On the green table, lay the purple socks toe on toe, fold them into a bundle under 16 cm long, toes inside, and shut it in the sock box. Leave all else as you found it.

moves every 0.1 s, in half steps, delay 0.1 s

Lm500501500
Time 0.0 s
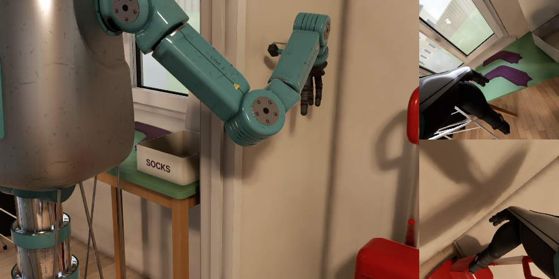C516 R561566552500600500538500592096t515488623i521606624m504606625e520556480 L378570614500600500462500408096t515512623i521394624m504394625e321566560

R504498477502506499500t500506501i500494501m500494500 L501502504t500494501i500506501m500506500
R507496443503514497500t500511501i500489501m500488500 L506504509500498500500t500489501i500511501m500512500
R511494420503518497500t500511501i500488501m500488500 L508506510502496499500t500488501i500512501m500512500
R512494413503520497500t500508500i500490500m500489500 L506508510502496499500t500491500m500506500
R512494413505522496500t500511501i500494501m500497500 L506508510500496500500t500489501i500506501m500503500
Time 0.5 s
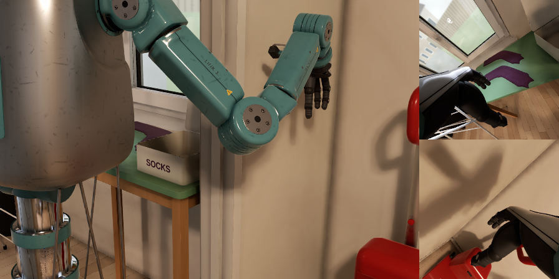C516 R563565538503600503549496587078t515500624i521592626m504593625e514559471 L379572616500600501464501407078t515499624i521407626m504406625e322567560

R511494414504522494500t500502500i500499500m500498500 L507506512t500498500i500501500m500503500
R511494416502520495500t500505500i500498500m500498500 L509506511502498499500t500495500i500502500m500502500
R513496415503520497500t501516500i500489500m500493500 L509508511502496499500t501483499i500510500m500506500
R509498436501516497500t500500499i500500499m500498500 L506506509t500501500i500500499m500502500
R503498471t500496500 L502502506t500498500i500502500m500504500
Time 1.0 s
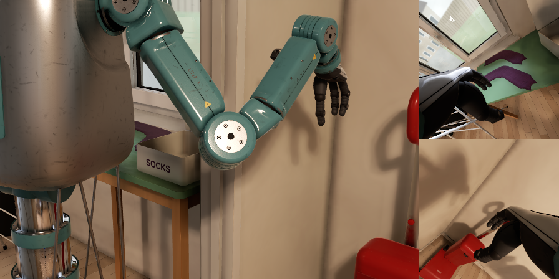C516 R566563516507600506564491576057t516513625i521584626m504587625e504563461 L381573619501600501466501406058t516486625i521415626m504411625e324568561

Lt499510500i500496500m500499500
R501500502t500496500i500502500 Li500498500
Lm500499500
hold
hold
Le527516487
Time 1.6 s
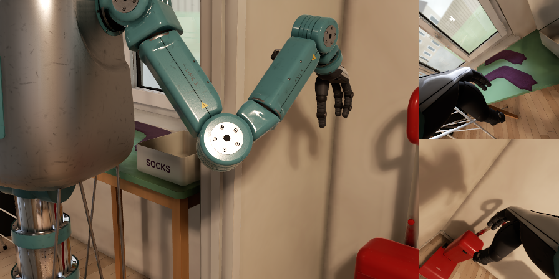C516 R566563516508600505564491576070t515505625i521589625m504589625e504563461 L381573619501600501466501406070t515495625i521411626m504411625e324568562

Le553530476
Le563534475
Le564528476
Le566524478
Le561518480
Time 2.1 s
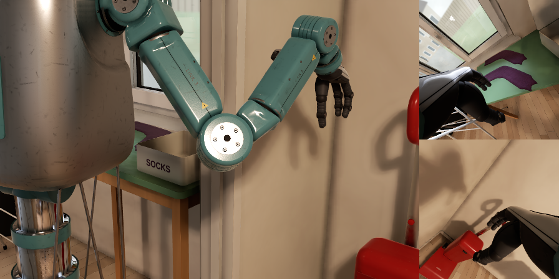C516 R566563516508600505564491576070t515504625i521589625m504589625e505563461 L381573619501600501466501406070t515496625i521411626m504411625e340575555

hold
hold
hold
B500501499
B501506495
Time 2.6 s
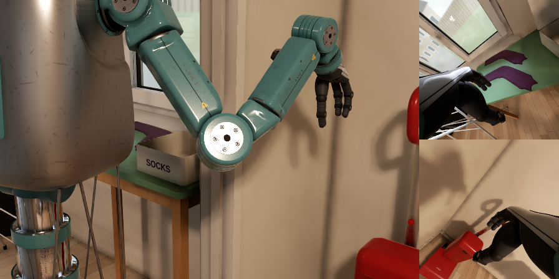C516 R566563516508600505564491576070t515504625i521589625m504589625e504563461 L381573619501600501466501406070t515496625i521411626m504411625e344576554

B502515488
B503525480
B504534473
B505542467
B506549461
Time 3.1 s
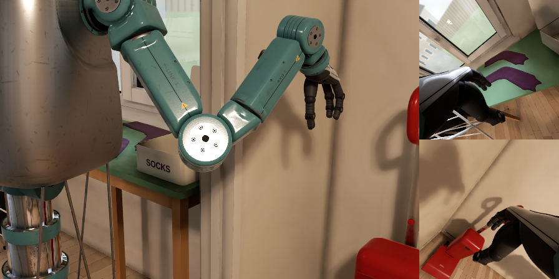C516 R556563511508600504570491571070t515504625i521589625m504589625e488563461 L379573627500600501460501408070t515496625i521411626m504411625e336576567

B507555456
B509560452
B510564449
B510566447
B509566446
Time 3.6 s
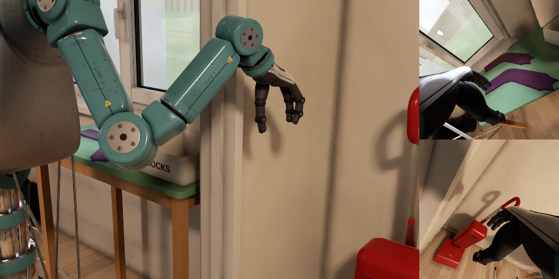C516 R528563501509600503581491558070t515504625i521589625m504589625e450563465 L375573647501600501444501417070t515496625i521411626m504411625e321576597

B509565446
B510564448
B509561451
B508557454
B507551458
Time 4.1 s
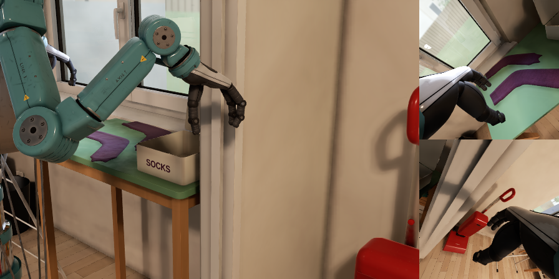C516 R495563497509600501591491540070t515504625i521589625m504589625e413563476 L374574671501600501429501430070t515496625i521411626m504411625e312576631

B506545464
B505537470
B504528477
B502519484
B501510492
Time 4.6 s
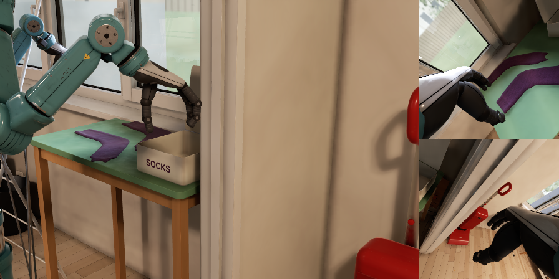C516 R476563498509600500595491529070t515504625i521589625m504589625e394563485 L377574684501600501421501439070t515496625i521411626m504411625e310576650

hold
hold
hold
hold
hold
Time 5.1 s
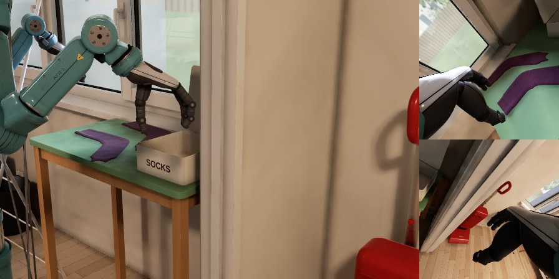C516 R475563497509600500595491528070t515504625i521589625m504589625e394563485 L377573685501600501420501440070t515496625i521411626m504411625e310576651

hold
hold
R500504500 L500504500
R500518500e496510491 L500518500e495516509
R500536500e494526485 L500536500e493534514
R501550502e493536488 L501550502e491544515
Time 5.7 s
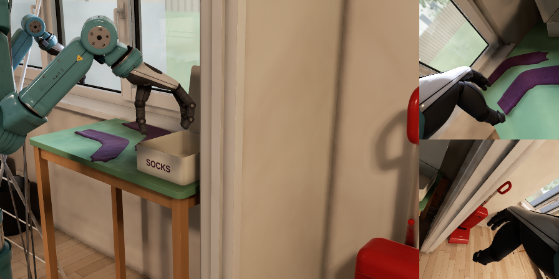C516 R475566498509600500595492528070t515504625i521589625m504589625e393565484 L377576685501600501420501440070t515496625i521410626m504411625e309580652

R503552501500500500500e491538493 L503554501e489544509
R499552498e491538493 L500552500500500500500e488542507
R499544498e493536492 L499544498e492540512
R498532501e498532490 L500530500e501538519
R500514500e500516489 L500512500e503524518
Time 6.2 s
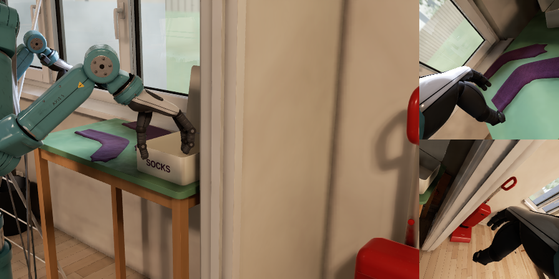C516 R475579498509600500596492528070t515504625i521589625m504589625e391575482 L377590685501600501420501440070t515496625i521411626m504411625e307591655

Le500508511
R499498498
hold
hold
hold
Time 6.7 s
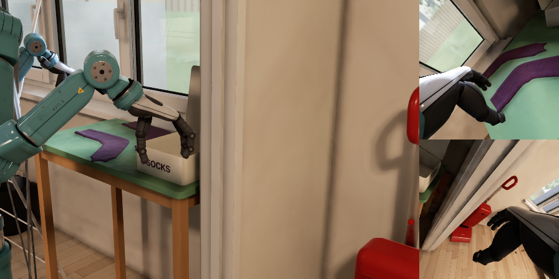C516 R475580498509600500595492528070t515504625i521589625m504589625e391575481 L377590685501600501420501439070t515496625i521410626m504411625e307592657

Le508506488
Le515510479
hold
hold
hold
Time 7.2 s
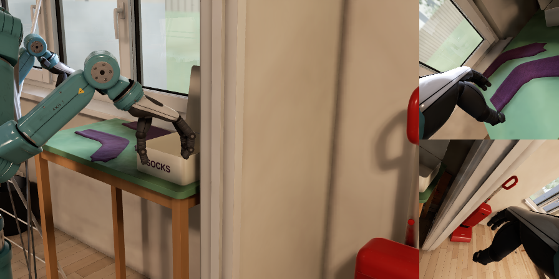C516 R475580498509600500596492528070t515504625i521589625m504589625e391575481 L377590685501600501420501440070t515496625i521411626m504411625e309593654

R490506545500502500500t500503500i500496500m500496500 L510506513t500498500i500503500m500504500
R483512591501504502500t500509500i500490500m500490500 L521510526500498500500t500492500i500508500m500510500
R480514611501506502500t500511500i500488500m500488500 L526512533t500490500i500511500m500512500
R480512610501506502500t500511500i500488500m500488500 L528512532500498500500t500490500i500511500m500512500
R479512608501506502500t500510500i500488500m500488500 L527512530500498500500t500490500i500512500m500512500
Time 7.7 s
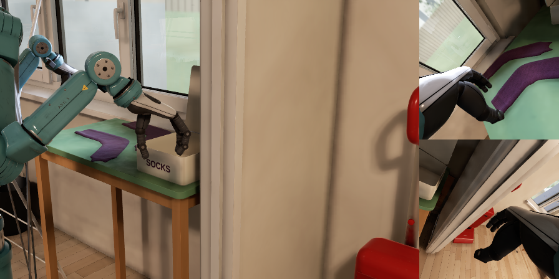C516 R472582516508600499596492525051t515513625i521579625m504579625e393579485 L381592690501600500421501439053t515488625i521420626m504421625e312592657

R479514608501506502500t500510500i500495500m500495500 L527512530t500491500i500511500m500505500
R479514608501506502500t500508500i500495500m500495500 L525514531500496500500t500491500i500506500m500505500
R477512609501504502500t500503500i500497500 L525514531t500499499
R477512609501504502500i500498500 L527512530t500495499i500505499m500505499
R480514610501506502500t500506498i500495499m500497499 L527512530502498499500t500499500i500502500m500501500
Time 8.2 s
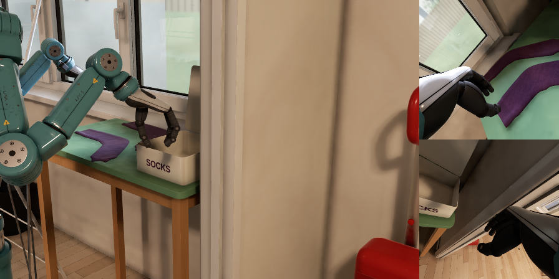C516 R466585544507600499598494520030t515524625i521569625m504569625e404582496 L389596698500600500422500437032t515478624i521431626m504431625e318591660

R480514610503506501500t500501500i500499500m500499500 L525512531t500494499i500504499m500501499
R477514609503504503500 L525512531500496500500t500499500i500498500m500499500
R477514609501504504500m500501500 L525512531
R478514610501504502500i500501500 L527512530499498498500
R478514610501504502500 L527512530499498498500
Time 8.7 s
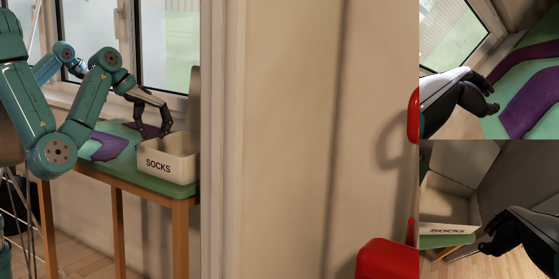C516 R460589573505600500599495514028t515525625i521567625m504568625e414587519 L396599706500600500424500435027t515474624i521432625m504432625e323588664

R477514609501504502500 L525512531500498500500
R479514608501506502500 L525512531500498500500
R479514608501506502500 L525512531502496499500
R479514608501506502500 L527512530
R479514608501504502500 L527512530500498500500
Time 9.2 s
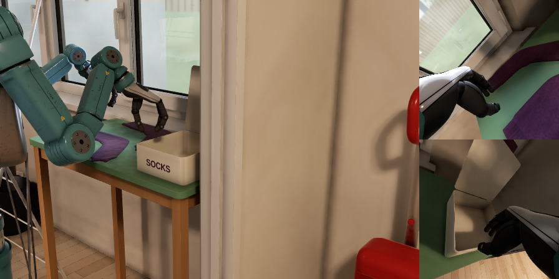C516 R455593603503600499600497509028t515525625i521568625m504568625e414587546 L403602715500600500426500433028t515474624i521432625m504432625e329586667

R479514608501504502500 L527512530500498500500
R479512608503506501500e488474582 L525512531500498500500
R477512609503506501500e507464575 L525512531500498500500
R477514609503504501500e520452570 L527512530
R479516603501504502500e523444568 L527514530500496500500
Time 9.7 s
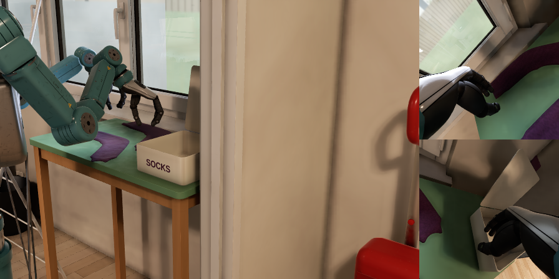C516 R449596632502600499600498504028t515525625i521568625m504568625e413579568 L410605723500600500427500432028t515474624i521432625m504432625e336581671

R479518599501506502500e517438569 L525514531
R484528584e509444559 L525520529
R488538567503504503500e501454545 L526524526
R492554544e500472528 L525532524502498499500
R494566524e502484514 L525538524
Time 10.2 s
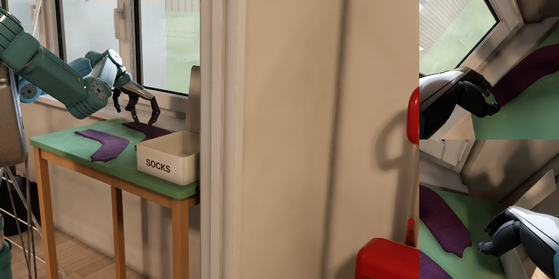C516 R445604654500600499600500499028t515525625i521568625m504568625e415565582 L417611730500600499428499431028t515474624i521432625m504432625e342576673

R499570509e504494505 L522542523
R501566502e504496500 L519538520
R501556497e504496500 L514534514
R502542499e503494503 L510528509
R500530500e500496504 L503524503
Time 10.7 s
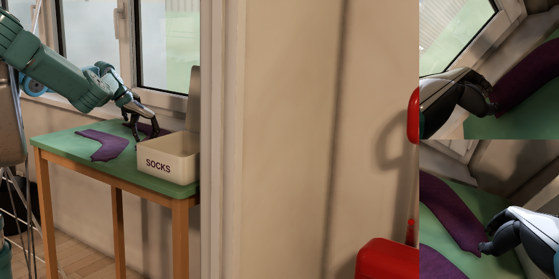C516 R444620656500600500600500499028t515525625i521568625m504568625e416563583 L422621736500600500429500430028t515474624i521432625m504432625e348571675

R500522500500500500500e499498503 L500522500
hold
L500504500
hold
hold
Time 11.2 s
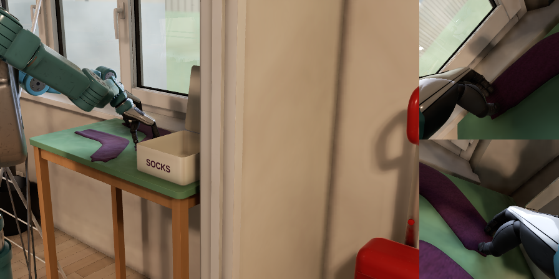C516 R444624656500600500600500499028t515525625i521568625m504568625e416563584 L422624736500600500429500430028t515474624i521432625m504432625e348572675

R498506501t500501499 L500506500
R500508500t500504499i500498500m500498500 L500508500t500498500i500502500m500502500
R500508500t500506500i500496500m500496500 Lt500496500i500504500m500504500
Rt500504500
Rt500503500i500496500m500496500 Lt500496500i500504500m500504500
Rt500504500i500496500m500496500 Lt500496500i500504500m500504500
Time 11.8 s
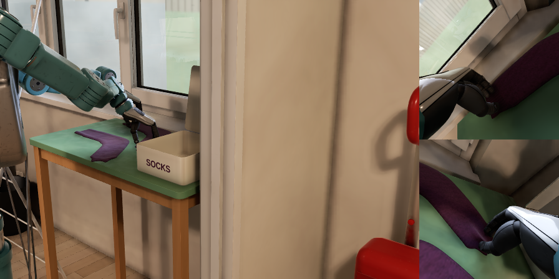C516 R444624656500600500600500499021t515529624i521565625m504565625e415563584 L422624736500600501429501430021t515472624i521435625m504435625e348571675

Ri500496500m500496500 Lt500496500i500504500m500504500
Rt500504500i500495500m500496500 Lt500496500i500504500m500504500
Rt500504500i500495500m500496500 Lt500496500i500504500m500504500
Rt500504500i500495500m500496500 Lt500496500i500504500m500504500
Rt500504500i500495500m500496500 Lt500496500i500504500m500504500
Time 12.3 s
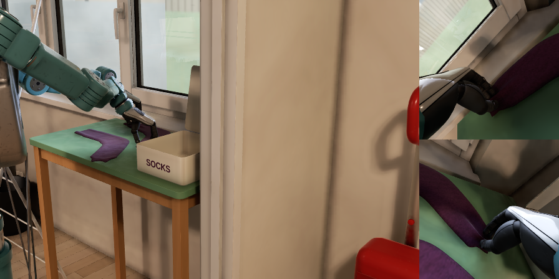C516 R444624656500600500600500499011t515533624i521559625m504559625e415563584 L422624736500600501429501430011t515467624i521441625m504441625e348571675

R499508498t500505500i500495500m500496500 Lt500496500i500505500m500504500
Rt500505500i500495500m500496500 Lt500495500i500505500m500504500
Rt500505500i500494500m500496500 Lt500495500i500505500m500504500
Rt500505500i500494499m500495500 Lt500495500i500505500m500504501
Rt500506500i500494498m500495500 Lt500494499i500506499m500504500
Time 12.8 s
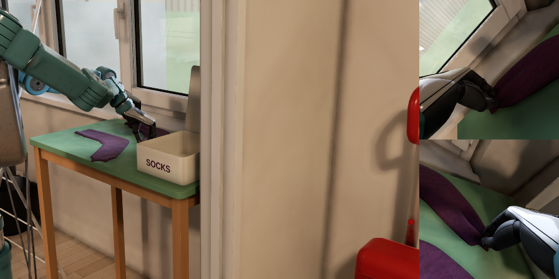C516 R444624656500600500600500499001t515538625i521553626m504553625e415563584 L422624736500600501429501430001t515463625i521446626m504447625e348571675

Rt500503499i500496499m500495500 Lt500493500i500506499m500505500
Rt500506498m500499499 L498510501498500501500t501494498i500504498m500501499
Rt501511496i499492497m500498498 Lt501489496i499508497m500503498
Rt501517495i498489496m500497498 Lt502483494i498511496m500505497
Rt502518494i498488495m500495498 L497510499t502481494i498511496m500506498
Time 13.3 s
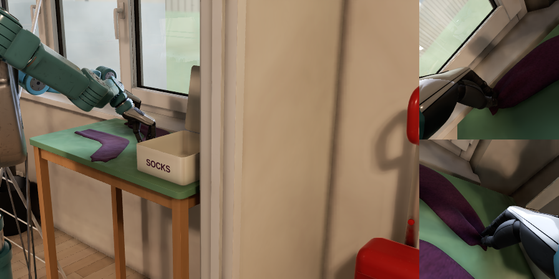C516 R444624656500600500600500499000t515539625i522551626m504550625e415563584 L423624736501600500429500430000t514463625i521450625m504450625e348571675

R501506497e506496500 L497506499
R501492497e516488498 L497492499
R502472499e523482497 L498474501
R502452499e529474497 L498454501
R500444500e532468498 L498442501
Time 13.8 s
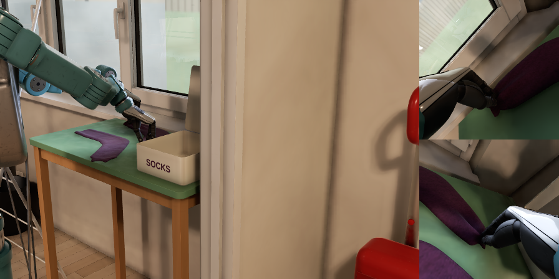C516 R444620656500600500600500499000t514543624i521550625m504548624e420559584 L422620736500600500429500430000t513462626i520449626m504451626e347572675

R500436500e534460499 L500436500
R500434500t503513495e533456502 L501436502
R500456500e522468502 L501456502
Rt502507498i500496498m501500500e507488501 L500484500
R500500500
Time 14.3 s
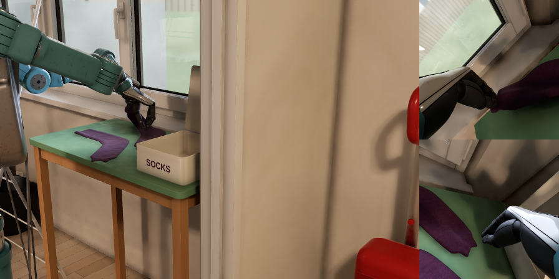C516 R444606656500600500600500499000t514543624i521550625m504548625e427551584 L422607736500600500429500430000t513462626i520449626m504451626e348570677

Ri500495498 L500500500
Rt501504499i500496499
Rt501502499i499497499m499500500
Rt501501499i500498499
Rm500501500
hold
